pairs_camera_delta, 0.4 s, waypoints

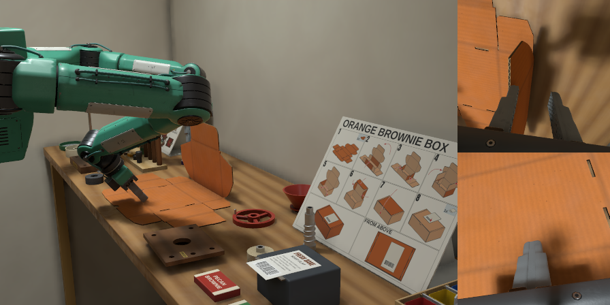R -247 127 1577, 55 69 47, 46 22 -86, 0. L -107 -42 1768, 4 100 -9, 90 0 43, 37. Base. Camera 521, -3 -97 -24

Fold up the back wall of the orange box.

R: position x=+5 y=+10 z=+5 rotation rx=-0.4 ry=-0.1 rz=+0.7 | L: position x=+58 y=-9 z=+32 rotation rx=-2.8 ry=-5.1 rz=+9.3 grip=+26 | base forward=+0 left=+0 turn_left=+0.0
